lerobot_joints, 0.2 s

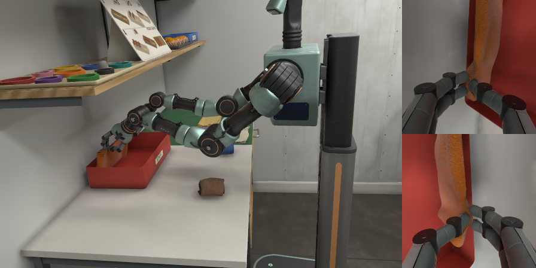R joints 51 -14 51 -3 -53 -3, 818 -65 158, 74 19 -64, 64 10 76, 0, tips 0 -7 145, 12 8 147, -12 8 147. L joints 42 -12 67 -8 -58 8, 794 113 157, 77 -10 -63, -64 -10 -77, 0, tips 0 7 145, 12 -8 147, -12 -8 146. Torso joints 672. Base. Camera 0 1217 630, 31 -90 -32, -95 -30 -7
{"right_j1.pos": 51.1, "right_j2.pos": -13.5, "right_j3.pos": 51.3, "right_j4.pos": -3.0, "right_j5.pos": -53.2, "right_j6.pos": -3.4, "right_grip.pos": 0, "right_thumb_x.pos": 0.0, "right_thumb_y.pos": -6.6, "right_thumb_z.pos": 144.6, "right_index_x.pos": 11.5, "right_index_y.pos": 8.0, "right_index_z.pos": 147.2, "right_middle_x.pos": -11.5, "right_middle_y.pos": 8.3, "right_middle_z.pos": 147.2, "left_j1.pos": 42.4, "left_j2.pos": -12.4, "left_j3.pos": 66.5, "left_j4.pos": -7.6, "left_j5.pos": -58.2, "left_j6.pos": 7.7, "left_grip.pos": 0, "left_thumb_x.pos": 0.0, "left_thumb_y.pos": 7.5, "left_thumb_z.pos": 144.6, "left_index_x.pos": 11.5, "left_index_y.pos": -7.9, "left_index_z.pos": 146.5, "left_middle_x.pos": -11.5, "left_middle_y.pos": -8.4, "left_middle_z.pos": 145.7, "t1.pos": 671.9, "forward.pos": 0.0, "left.pos": 0.0, "turn_left.pos": 0.0}

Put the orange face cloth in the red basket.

{"right_j1.pos": 51.8, "right_j2.pos": -13.1, "right_j3.pos": 46.9, "right_j4.pos": -2.3, "right_j5.pos": -50.9, "right_j6.pos": -3.5, "right_grip.pos": 0, "right_thumb_x.pos": 0.0, "right_thumb_y.pos": 18.6, "right_thumb_z.pos": 129.0, "right_index_x.pos": 11.5, "right_index_y.pos": -14.2, "right_index_z.pos": 135.2, "right_middle_x.pos": -11.5, "right_middle_y.pos": -15.2, "right_middle_z.pos": 135.5, "left_j1.pos": 42.4, "left_j2.pos": -12.0, "left_j3.pos": 63.5, "left_j4.pos": -7.4, "left_j5.pos": -56.3, "left_j6.pos": 8.4, "left_grip.pos": 0, "left_thumb_x.pos": 0.0, "left_thumb_y.pos": -16.8, "left_thumb_z.pos": 130.1, "left_index_x.pos": 11.5, "left_index_y.pos": 13.2, "left_index_z.pos": 135.4, "left_middle_x.pos": -11.5, "left_middle_y.pos": 10.3, "left_middle_z.pos": 136.1, "t1.pos": 671.9, "forward.pos": 0.0, "left.pos": 0.1, "turn_left.pos": 0.0}
